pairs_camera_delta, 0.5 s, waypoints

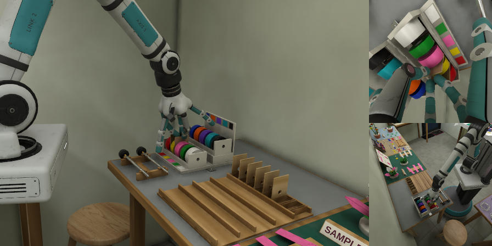R -10 34 1166, 19 85 50, -52 -35 78, 14, tips 0 -15 146, 102 -33 138, 9 12 147, -9 12 147, -101 -33 139. Base. Camera 448, 4 -96 -28

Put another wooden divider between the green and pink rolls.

position x=+31 y=-19 z=-37 grip=-1 thumb thumb_x=+0 thumb_y=+0 thumb_z=+0 index index_x=+10 index_y=-3 index_z=-8 middle middle_x=-1 middle_y=+0 middle_z=+0 ring ring_x=+0 ring_y=+0 ring_z=+0 little little_x=-11 little_y=-4 little_z=-9 | base forward=+0 left=+0 turn_left=+0.0
